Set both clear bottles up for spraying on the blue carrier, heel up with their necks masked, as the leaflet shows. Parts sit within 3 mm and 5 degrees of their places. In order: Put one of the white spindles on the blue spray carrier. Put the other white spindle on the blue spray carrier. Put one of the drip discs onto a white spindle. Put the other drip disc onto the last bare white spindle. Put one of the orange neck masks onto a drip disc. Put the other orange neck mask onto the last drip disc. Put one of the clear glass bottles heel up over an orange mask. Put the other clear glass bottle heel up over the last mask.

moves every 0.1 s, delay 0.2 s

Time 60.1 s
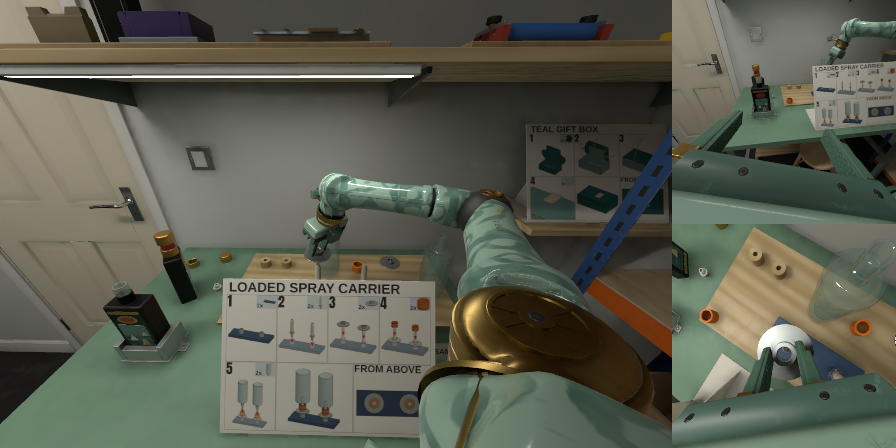C529 R488597383475593526573500569031e570547345 L398572234513521597595525482110e428598131 E446529

R501499500500500500500
hold
R500500499
R498506499
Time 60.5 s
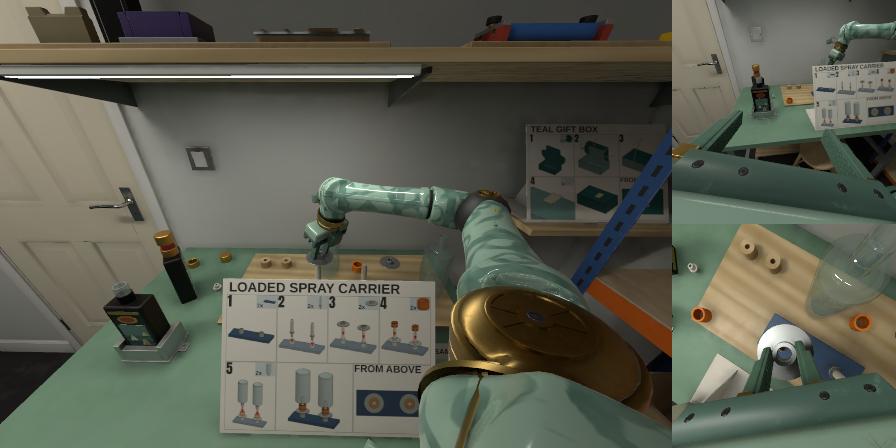C529 R489599384477594525574500567031e569548346 L398572234513521597595525482110e428598131 E446529

R496512499
R496514499
R497513499
R499512499
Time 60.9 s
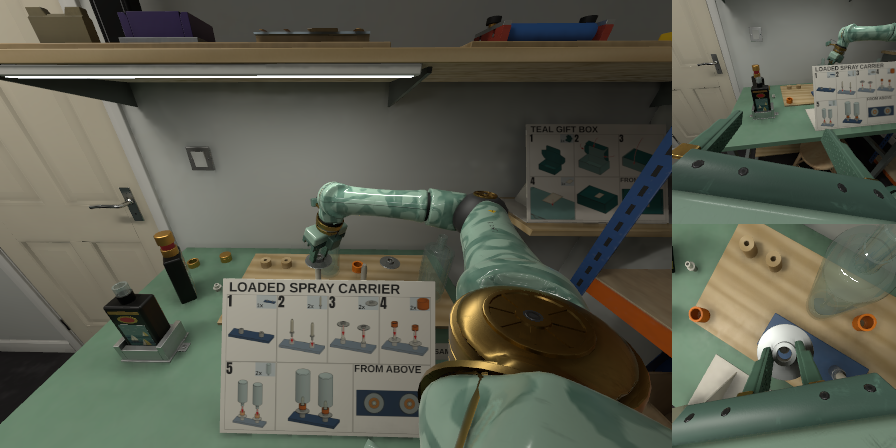C529 R488603384477594525574500567031e568549346 L398572234513521597595525482110e428598131 E446529

R500513499
R500515500
R500517500
R501520500
